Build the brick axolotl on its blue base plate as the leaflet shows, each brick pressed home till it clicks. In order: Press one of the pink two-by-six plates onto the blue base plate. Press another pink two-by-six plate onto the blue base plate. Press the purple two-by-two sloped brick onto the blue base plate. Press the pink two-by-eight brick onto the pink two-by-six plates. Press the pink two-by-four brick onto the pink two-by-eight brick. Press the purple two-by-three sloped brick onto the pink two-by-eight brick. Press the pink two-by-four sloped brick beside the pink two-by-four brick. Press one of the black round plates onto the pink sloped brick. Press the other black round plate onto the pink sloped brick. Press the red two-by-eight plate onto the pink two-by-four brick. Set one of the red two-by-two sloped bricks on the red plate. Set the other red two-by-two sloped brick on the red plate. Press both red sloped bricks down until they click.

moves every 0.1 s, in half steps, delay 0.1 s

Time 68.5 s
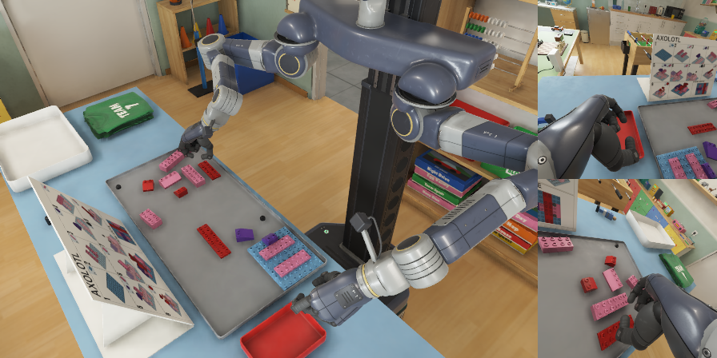C542 R435698499500600499403500524012t517527606i518565607m506544574r490540566l479539560e452645571 L512676364460573555574490566015t517474607i517433608m506456574r490460566l478461559e621622388

R438510579500528500500m500500501r500500501e537500546
R444512574500526502500m500500502r500500501l500500501e532500537
R454512561502522502500r500500501e521500524
R465512548502518500500e514504515
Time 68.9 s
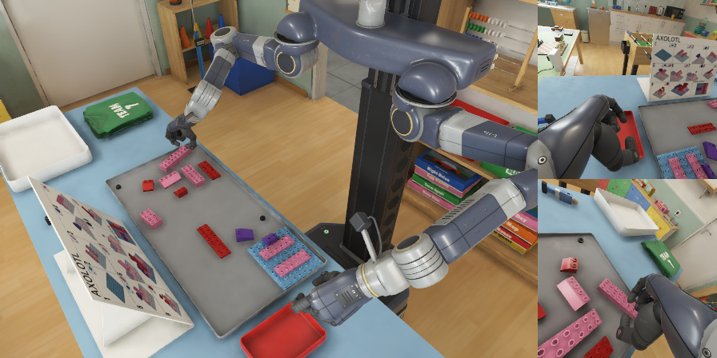C542 R420701518500600500411500546011t517528606i518565607m506544575r490540566l479539560e461644583 L512676364460573555574490566015t517474607i517433608m506456574r490460566l478461559e621622388

R477514531500512500500e509508507
R488512517e504504502
R495506509500502502500
hold
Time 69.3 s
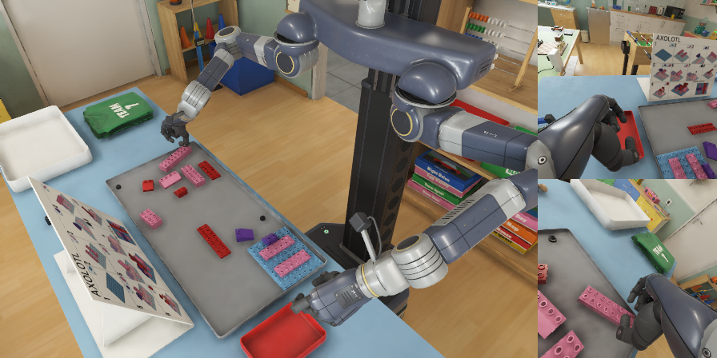C542 R416704524501600500415501552011t517528606i518566607m506544575r490540566l478539560e462645584 L512676364460573555574490566015t517474607i517433608m506456574r490460566l478461559e621622388

hold
hold
hold
R502500500
R504500498
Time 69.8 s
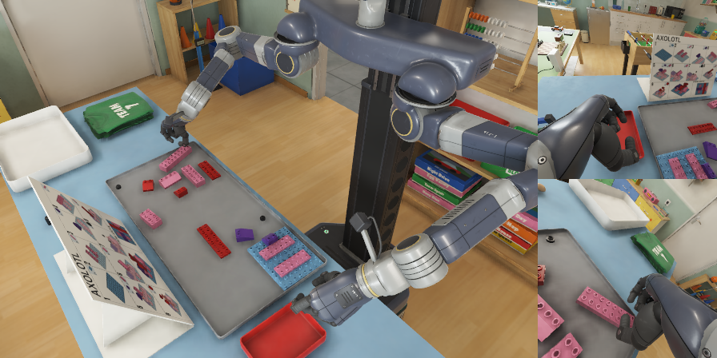C542 R415704524500600500415500553011t517528606i518566607m506544575r490540566l478539560e463645584 L512676364460573555574490566015t517474607i517433608m506456574r490460566l478461559e621622388

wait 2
R500498502
hold
R500504502
R500514500
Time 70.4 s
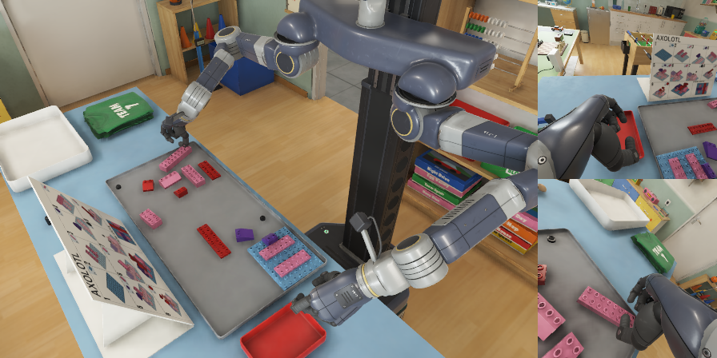C542 R415704523500600500415500552011t517528606i518566607m506544575r490540566l478539560e462645584 L512676364460573555574490566015t517474607i517433608m506456574r490460566l478461559e621622388

R500524500
R500530502
R500530502
R502524502
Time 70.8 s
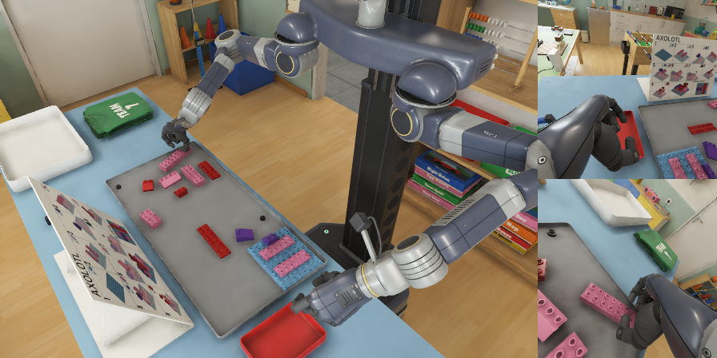C542 R415710523500600500415500553011t517528606i518566607m506544575r490540566l478539560e463648584 L512676364460573555574490566015t517474607i517433608m506456574r490460566l478461559e621622388

R502518500
R500512502
R502506502
R502502502
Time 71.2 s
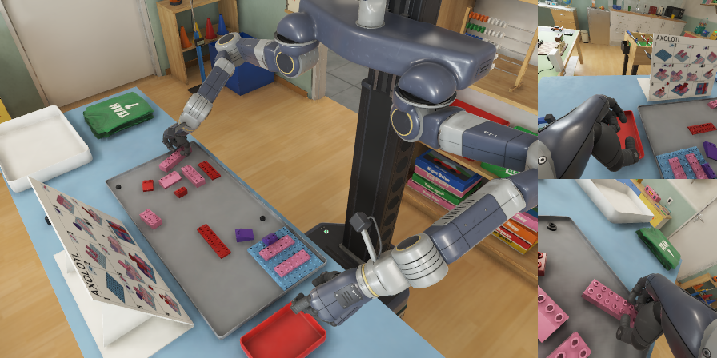C542 R415714523500600500415500552011t517528606i518566607m506544575r490540566l478539560e463650583 L512676364460573555574490566015t517474607i517433608m506456574r490460566l478461559e621622388

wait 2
Ri499500501
Rt500504500i500497501
Ri500496501
Rt500504500i500495500
Rt500498500i500495500
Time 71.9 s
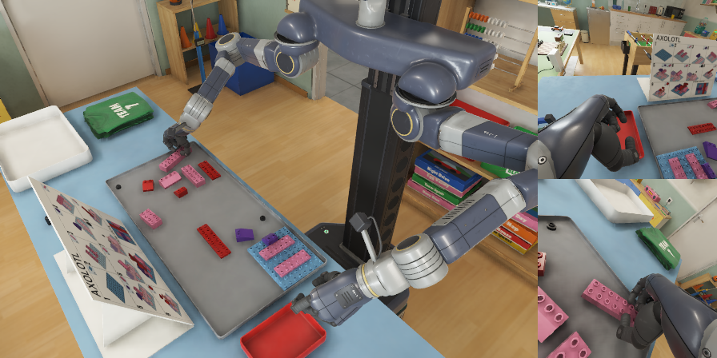C542 R415714523500600500415500553008t517530606i518563608m506544575r490540566l478539560e463651583 L512676364460573555574490566015t517474607i517433608m506456574r490460566l478461559e621622388

Rt500501499i500498499m500500499
Rt501505498i501495498m500500497r500500498l501500498
Rt501509496i501493496r500500497
Ri501492496m500500497l501501497
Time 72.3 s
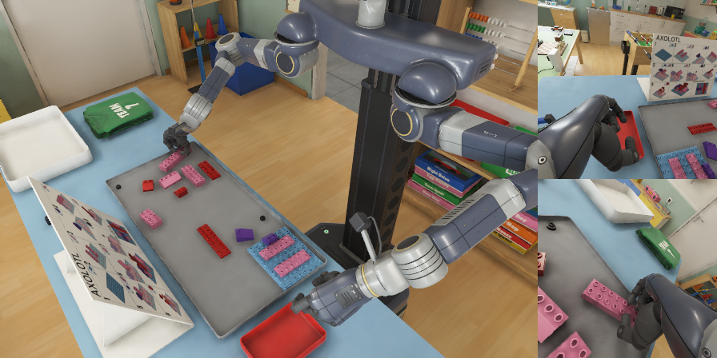C542 R415714523500600500415500552007t517530606i518562608m506544572r490540565l479539558e463651583 L512676364460573555574490566015t517474607i517433608m506456574r490460566l478461559e621622388

Rt502510496i502490496m500500497r500500497
Rm500500497r500500497l501500497
Rm500500497l500500498
Rm500500497r500500497l500500498
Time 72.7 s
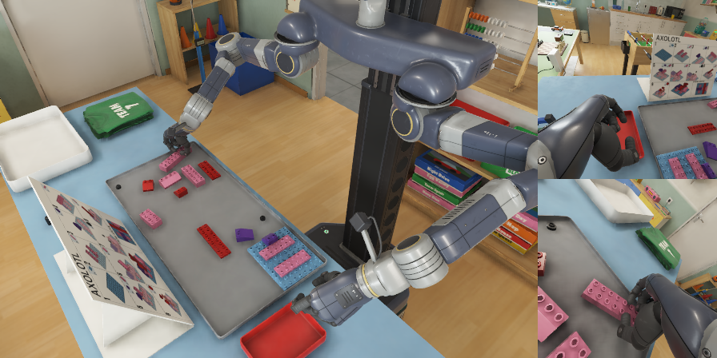C542 R415714524500600500415500553007t517531607i518562608m506544569r490540562l479540556e463651583 L512676364460573555574490566015t517474607i517433608m506456574r490460566l478461559e621622388

Rm500500497l500500498
R500500500
R500492500m500500497r500501497l500501498e494488497
R504480498
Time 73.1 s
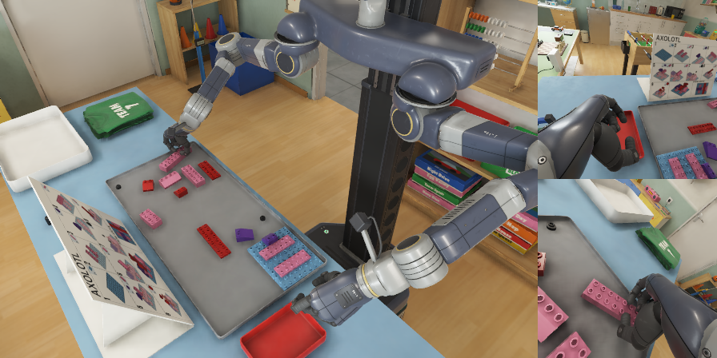C542 R415713523500600500415500553007t517530607i518562608m506544565r490540559l479540553e463650583 L512676364460573555574490566015t517474607i517433608m506456574r490460566l478461559e621622388

R513462487500496500500t501507496i501493496m500501498l500501498
R525452471500492500500t500504498i500495498m500501498r500501499
R543460449500484500500m500501499r500502499l500501499
R559474429500476500500e468494463
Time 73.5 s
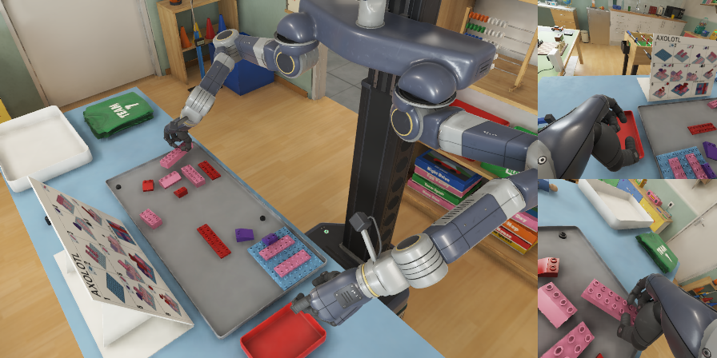C542 R421705517500600500412500547008t517531607i518562609m506545563r490541557l478541551e460647581 L512676364460573555574490566015t517474607i517433608m506456574r490460566l478461559e621622388

R566482419500474500500i501495497e458496450
R566486419500474500500t501504498e457502440
R568488418500472498500m500500501e459508432
R568490418500472498500e460510424
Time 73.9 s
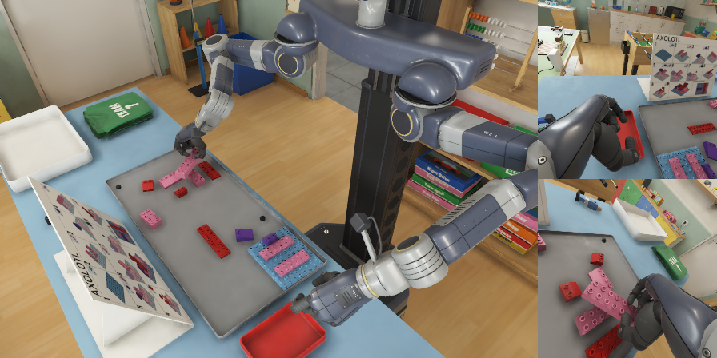C542 R433702501500600500405500530008t517530607i518562608m506545563r490542556l478542551e453647572 L512676364460573555574490566015t517474607i517433608m506456574r490460566l478461559e621622388

R568492418500474500500e460508412
R566492419500474500500e458474404
R566494419500472500500e460448394
R568494418498474500500t500505497i501494497e470446389
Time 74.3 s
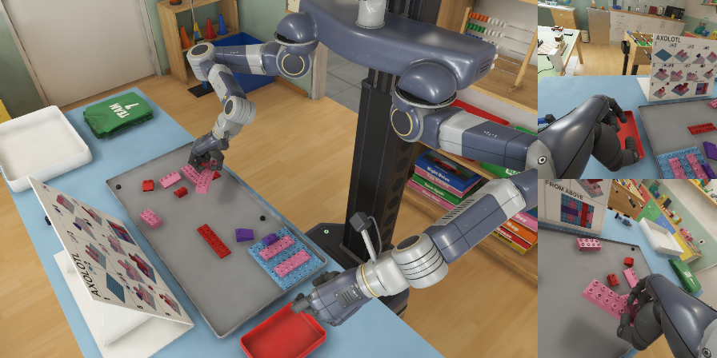C542 R448700482500600500400500510008t517530607i518562608m506545564r490542556l478542551e444646553 L512676364460573555574490566015t517474607i517433608m506456574r490460566l478461559e621622388

R568494418498474498500i501495497m500500499e484460389
R568494418500474498500t500506497i501494497e495486394
R566496419500474498500t501507497i502493497e505500397
R566498419500472500500t500505497i501494497e512506402
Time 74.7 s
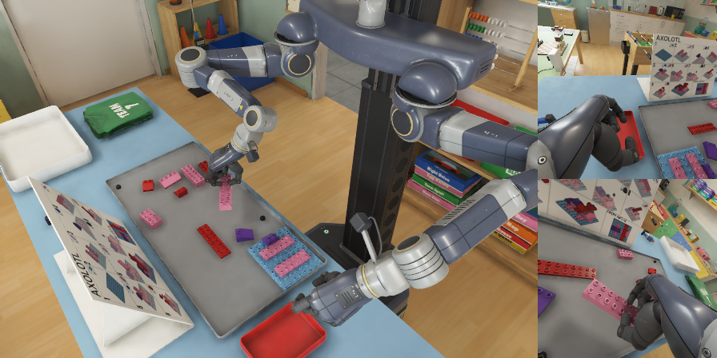C542 R463699464500600500401500490008t517531607i518562608m506545563r490542556l478542551e440637528 L512676364460573555574490566015t517474607i517433608m506456574r490460566l478461559e621622388

R566498419498472500500t500506497i501493497e518504408
R568498418498474498500t500504498i500495498e527506411
R568498420500474500500i501495497e531506414
R566498421500472500500e536502420
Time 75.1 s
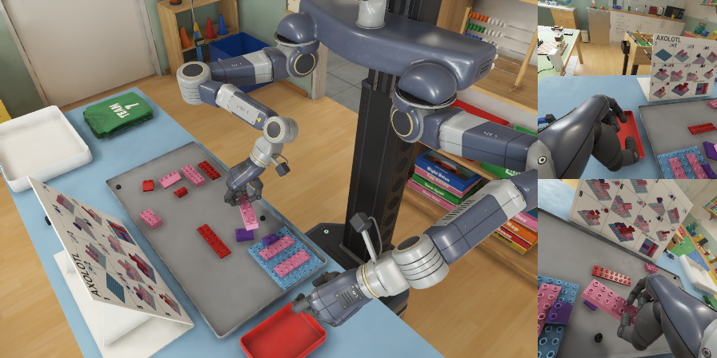C542 R480699443500600501406500467008t517531607i518562608m506545563r490542556l478542551e446639502 L512676364460573555574490566015t517474607i517433608m506456574r490460566l478461559e621622388

R566500421498472500500t501505497i501494497e537500428
R566500421498474498500t501506497i501493497e541496431
R562500423498474498500t501507496
R559504429498476500500t501508496i502491496
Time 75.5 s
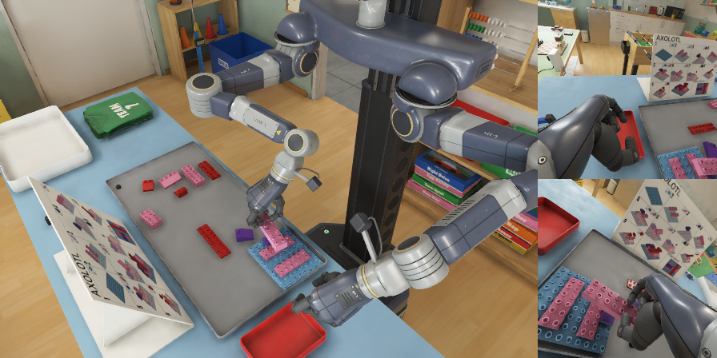C542 R493699427500600501413501451008t517531607i518562608m506545563r490542556l478542551e453638489 L512676364460573555574490566015t517474607i517433608m506456574r490460566l478461559e621622388

R546512445498482500500t501509495i502490495
R530518463498488500500e522506476
R514520484
R504518498498498500500
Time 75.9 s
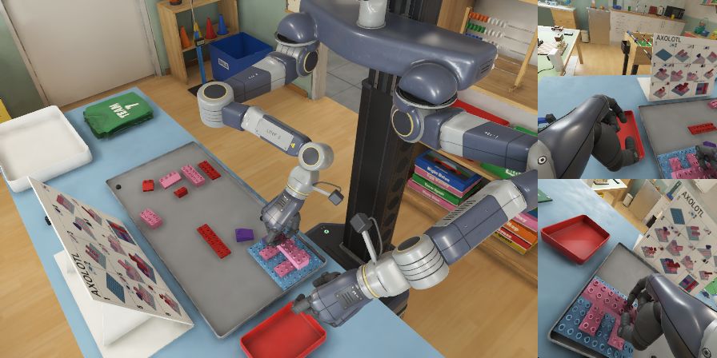C542 R502703415500600501420500440008t517531607i518562608m506545563r490542556l478542551e462640479 L512676364460573555574490566015t517474607i517433608m506456574r490460566l478461559e621622388

R500510502t501508496i502492496r499501499
R498502504t500505497i501494497
Rt500504498i501495498
hold
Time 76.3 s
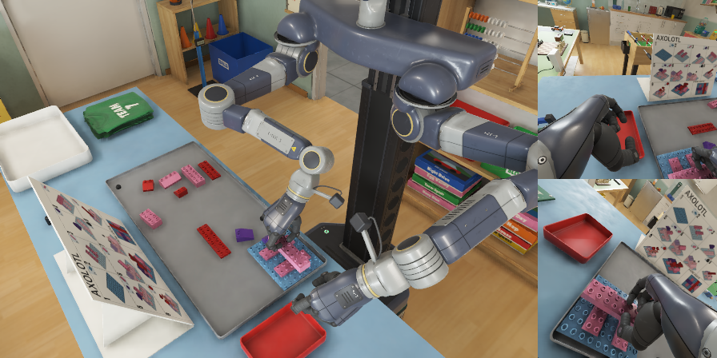C542 R502704415500600500420500440008t517531607i518562608m506545563r490543556l478542551e462641479 L512676364460573555574490566015t517474607i517433608m506456574r490460566l478461559e621622388

Rr500500501
Ri501495497m500500501
hold
R498498504
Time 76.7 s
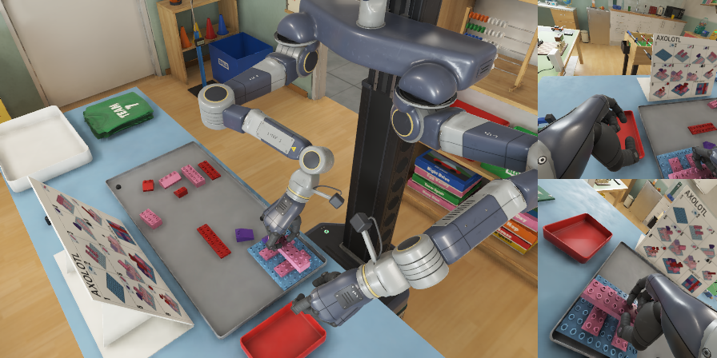C542 R502704416500600500420500440008t517531607i518562608m506545563r490543557l478542551e462641479 L512676364460573555574490566015t517474607i517433608m506456574r490460566l478461559e621622388

hold
hold
hold
R502502504500498500500
R502506504498498500500
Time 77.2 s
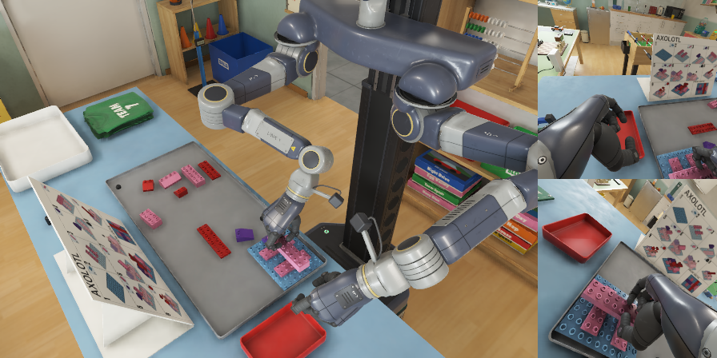C542 R501704416500600500420500440008t517531607i518562608m506545564r490543557l478542551e461641480 L512676364460573555574490566015t517474607i517433608m506456574r490460566l478461559e621622388

R502510504
R502514502
R500514502
R500514502
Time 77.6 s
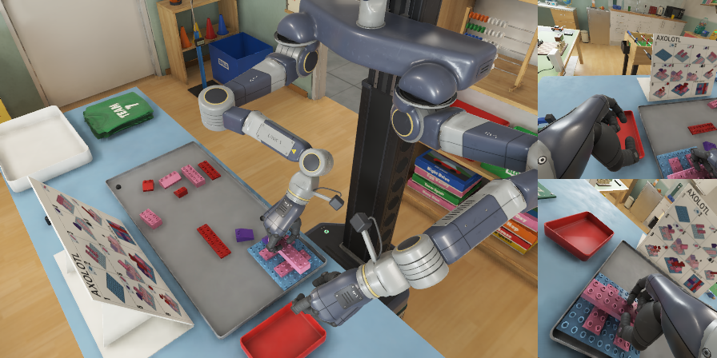C542 R502707416500600499421499439008t517531607i518562608m506545564r490543557l478542551e462643480 L512676364460573555574490566015t517474607i517433608m506456574r490460566l478461559e621622388

R498510504
hold
R498502504
R500502502
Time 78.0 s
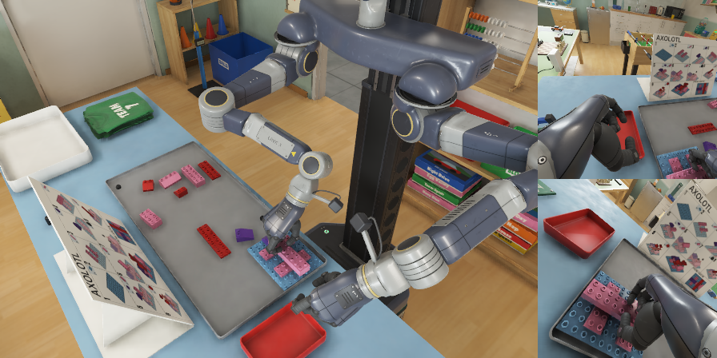C542 R502709416500600499421499439008t517531607i518562608m506545564r490543557l478542551e462644480 L512676364460573555574490566015t517474607i517433608m506456574r490460566l478461559e621622388

R500502502
R500502502
R500502504
hold
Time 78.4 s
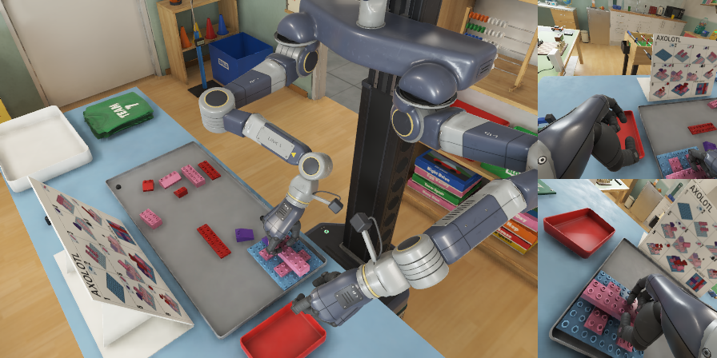C542 R502709416500600499421499439008t517531607i518562608m506545564r490543557l478542551e462644480 L512676364460573555574490566015t517474607i517433608m506456574r490460566l478461559e621622388

Rt500505498
Rt500506497i501493497m500500499r500500499
Rt500507496i501492496
R500506502t500508496i501491496
R500510502t501509496i502490496
R500512504
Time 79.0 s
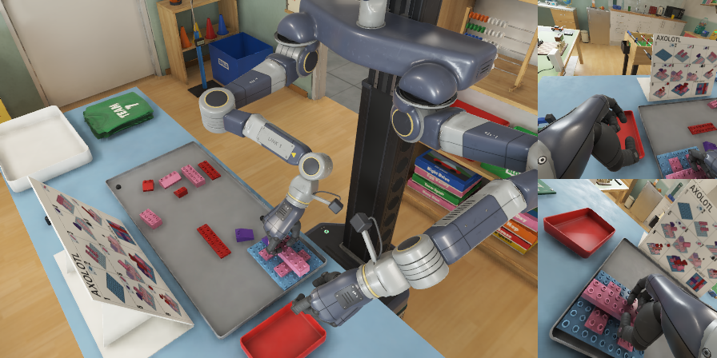C542 R502710416500600499421499439008t517531606i518562608m506545563r490543556l478542551e462645480 L512676364460573555574490566015t517474607i517433608m506456574r490460566l478461559e621622388

R500516504e502500498
R500520502
R500524502
R500526502
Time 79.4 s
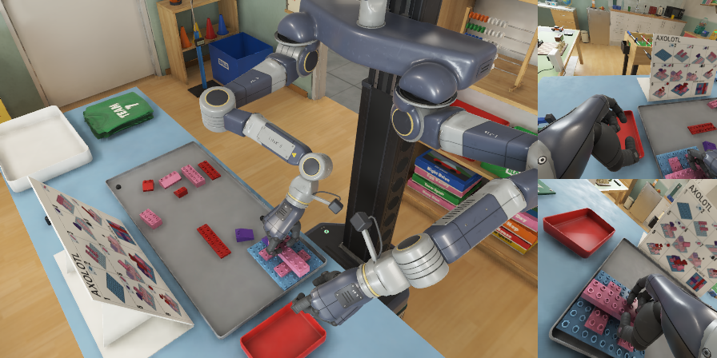C542 R502710416500600498420499440008t517531606i519563608m506545563r490543556l478542551e462644480 L512676364460573555574490566015t517474607i517433608m506456574r490460566l478461559e621622388

R500528502
R500532502
R500534502
R500534502
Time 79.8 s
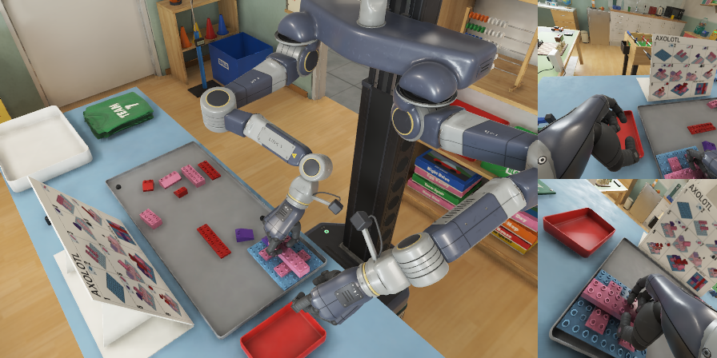C542 R502711416499600497420498439008t517531605i519563607m506545563r490543556l478542551e462645480 L513676364460573555574491566015t517474607i517433608m506456574r490460566l478461559e621622388

hold
R500526502
R500516502
R500508502
R500500502
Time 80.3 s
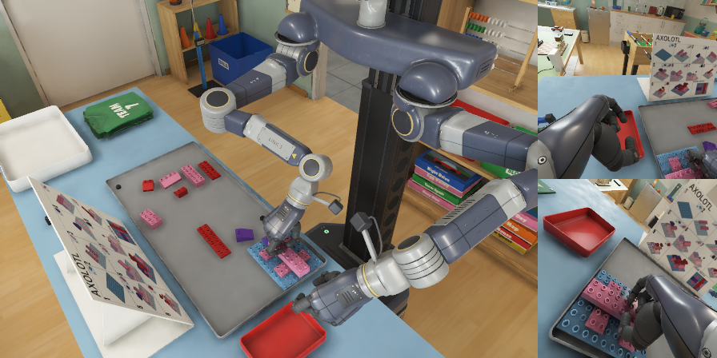C542 R502711416500600498420499440008t518531606i519563607m506545563r490543556l478542551e462645480 L512676364460573555574490566015t517474607i517433608m506456574r490460566l478461559e621622388

R500500502
hold
hold
hold
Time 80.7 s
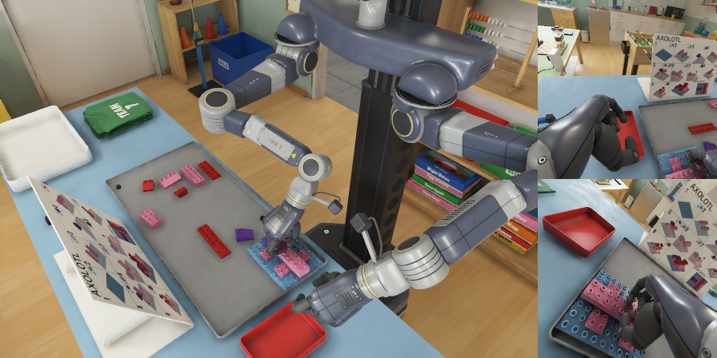C542 R501710416500600499420499440008t518530607i519562608m506545563r490543556l478542551e462645480 L512676364460573555574490567015t517474607i517433608m506456574r490460566l478461559e621622388

R500500502t501508496i501493496
R500498502t500503499i500497499
Rt500499500i500501500
Rt500497500i500502500
Rt500496500i500504500
Rt500496500i500505500m500500501r500500501l500500501
R502488502t500498500i499504500m500499505r500497503l501498503
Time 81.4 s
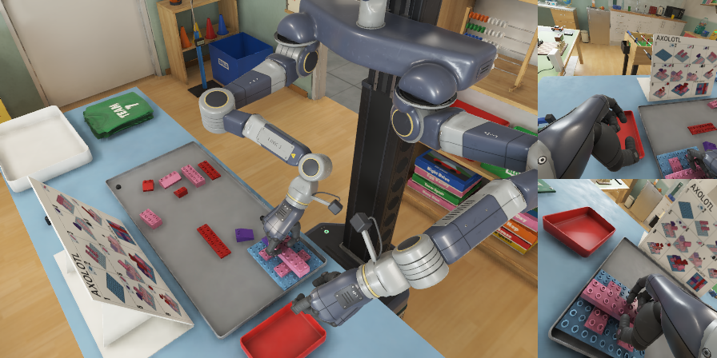C542 R501710416500600499421499439012t518527607i519565608m506545563r490543556l478542551e462645480 L512676364460573555574490566015t517474607i517433608m506456574r490460566l478461559e621622388

R502476502m500498507r500498506l501497504e496484500
R500462504m500498508r500499504l500499504e496478500
R500454504m500500506r500500503l500499502e496476500
R500460502m500501504r500500502l500500502e496476500
